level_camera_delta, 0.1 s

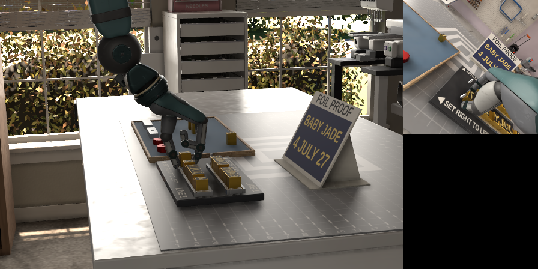R -36 316 1204, -1 100 4, 98 0 19, 7, tips 14 31 125, 15 62 125, 7 44 65. Base. Camera 348, 0 22 98, 100 2 0

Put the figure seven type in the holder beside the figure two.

R500500500500500500503t500497500i500502500m500500500 B500500500
